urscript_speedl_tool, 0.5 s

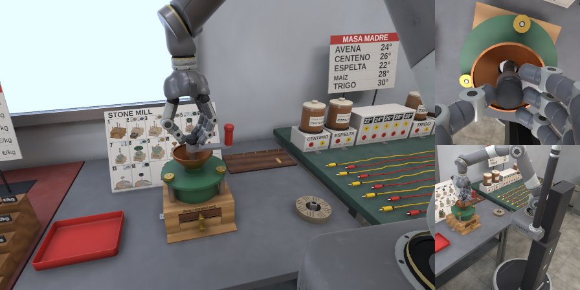R -83 264 603, 0 100 0, 91 0 41, 30, tips 0 -26 175, 30 22 176, 0 27 177, -30 22 176. Base. Camera 533, -1 44 90, 100 3 0

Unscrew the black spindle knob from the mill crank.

speedl(in_tool([0.000, 0.000, 0.000, 0.00, -0.01, -1.66]), a=5)
rq_move(232)
set_thumb([0.000, -0.010, 0.009])
set_index([0.000, 0.001, 0.002])
set_middle([0.000, -0.001, 0.000])
set_ring([0.000, 0.001, 0.002])
set_base([0.000, 0.000, 0.002])
